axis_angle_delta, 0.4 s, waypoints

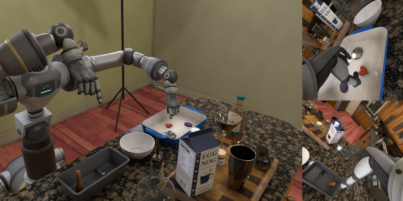R 601 -72 361, 0 0 -100, 100 0 0, 61, tips 13 -11 103, 13 89 104, 5 36 63, -9 34 55, -18 33 51. L 579 428 66, 0 0 -100, -72 70 0, 28, tips 13 -11 90, 13 -67 91, 5 -36 62, -8 -34 56, -18 -33 50. Camera 1203 -535 718, -55 71 -44, 78 62 3

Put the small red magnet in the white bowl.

right position: 0.0 0.0 0.0; gripper: 6.1; thumb: 0.0 0.0 0.0; index: 0.0 0.0 0.0; middle: 0.0 0.0 0.0; ring: 0.0 0.0 0.0; little: 0.0 0.0 0.0
left position: -0.1 0.2 -6.5; rotation: 0.07 -0.15 -0.99 3.0; gripper: 2.8; thumb: 0.0 0.0 0.0; index: 0.0 0.0 0.0; middle: 0.0 0.0 -0.1; ring: 0.0 0.0 0.0; little: 0.1 0.0 0.0
